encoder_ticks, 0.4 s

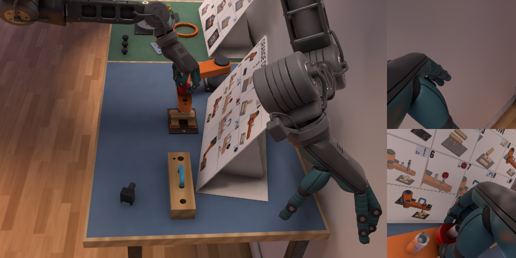R joints -30 23 -90 110 -58 -63 53, -80 89 898, -1 0 -100, 70 72 -1, 28, tips 15 25 124, 24 68 125, 6 68 125, -10 42 57. L joints 29 19 -28 105 -9 -109 91, 585 240 1116, 26 -9 -96, -37 -93 -1, 96, tips 15 12 123, 21 -106 124, 4 -106 125, -13 -107 122. Torso joints 530. Camera 957 -28 1628, -75 11 -65, 9 99 7
1709,2307,1022,3301,1389,1330,2652,28,15,25,124,24,68,125,6,68,125,-10,42,57,2383,2267,1727,3238,1946,808,3089,96,15,12,123,21,-106,124,4,-106,125,-13,-107,122,530

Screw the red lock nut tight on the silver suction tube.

1649,2264,1048,3247,1266,1261,2825,13,16,42,119,23,61,123,6,60,122,-10,42,56,2384,2268,1726,3238,1945,809,3089,96,15,12,123,21,-106,124,4,-106,125,-13,-107,122,530
